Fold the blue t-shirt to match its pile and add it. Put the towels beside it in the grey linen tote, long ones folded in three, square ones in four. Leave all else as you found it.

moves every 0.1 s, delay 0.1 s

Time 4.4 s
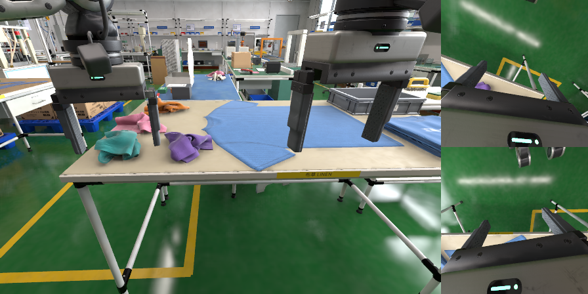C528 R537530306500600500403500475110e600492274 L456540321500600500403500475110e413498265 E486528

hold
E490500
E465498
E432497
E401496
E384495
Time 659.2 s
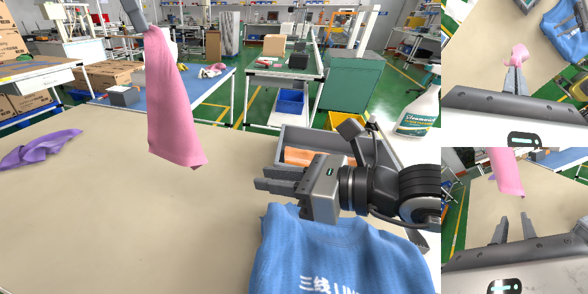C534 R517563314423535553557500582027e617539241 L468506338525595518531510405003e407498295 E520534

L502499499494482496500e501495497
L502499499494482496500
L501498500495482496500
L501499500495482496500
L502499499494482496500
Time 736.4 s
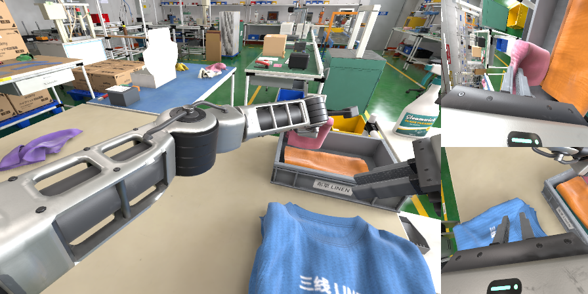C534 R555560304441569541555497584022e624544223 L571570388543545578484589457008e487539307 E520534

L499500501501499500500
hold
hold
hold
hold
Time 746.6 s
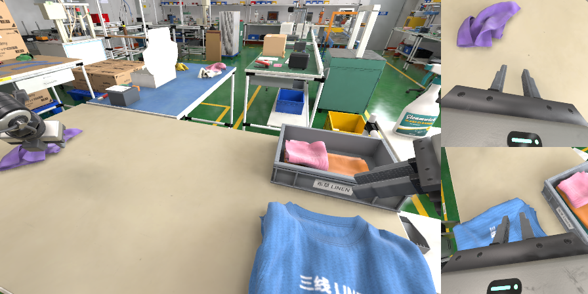C534 R555559304441569541555497584022e624544223 L371585370469574560594512533033e377532267 E520534

L455518512510490496500
L455518512509490496500
L466514509507493497500
L484507505504497499500
hold
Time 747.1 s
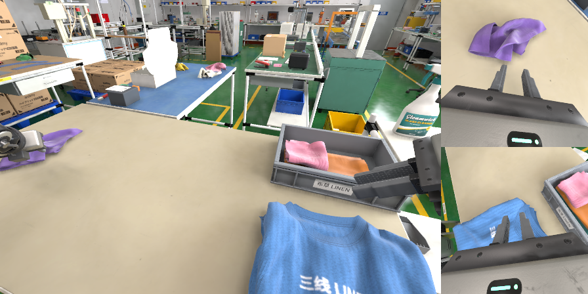C535 R555559304441569541555497584022e624544223 L350593375464566565587500549033e379534271 E520534

hold
hold
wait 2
L501500501
hold
L501500500
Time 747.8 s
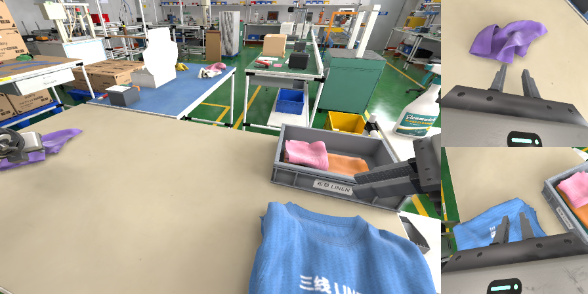C534 R555559304441569541555497584022e624544224 L350593375463566566587500549033e379534271 E520534

hold
hold
L491502500502504500497
L482504499503509501494
L478504498504510502500
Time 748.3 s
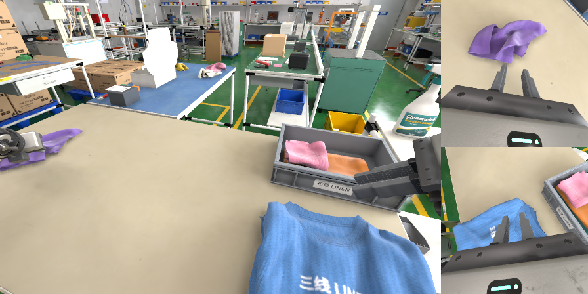C535 R555559304441569541555497584022e624544224 L347594375466565568589499545027e378534271 E520534

L482504499503510502500
L483503500503507501500
L486503501502504501500
L488505501
L489506502
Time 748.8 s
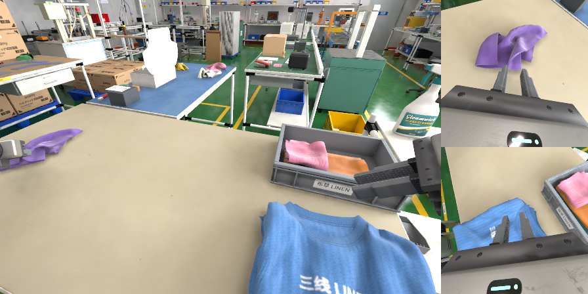C534 R555559304441569541555497584022e624544224 L339596375473560575594500533027e379536273 E520534

L491505502
hold
L499501500
hold
hold
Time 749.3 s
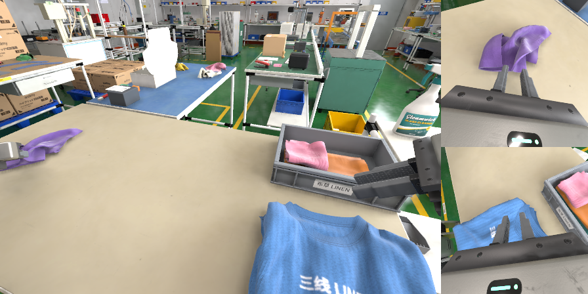C534 R555559304441569541555497584022e624544224 L336597376473560575594500533027e380537275 E520534

L497505507
L495511514
L494515518
L494513516
L497508509
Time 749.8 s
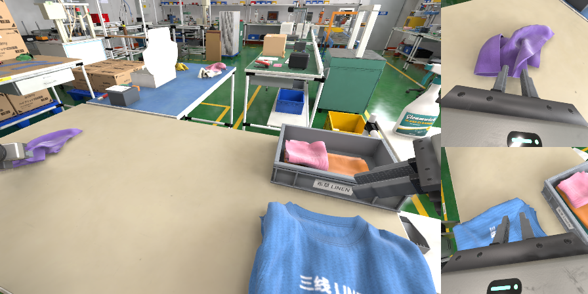C535 R555559304441569541555497584022e624544223 L333602382474561575594500533027e387545285 E520534

L499503503
hold
hold
hold
L500500500500500500487
hold
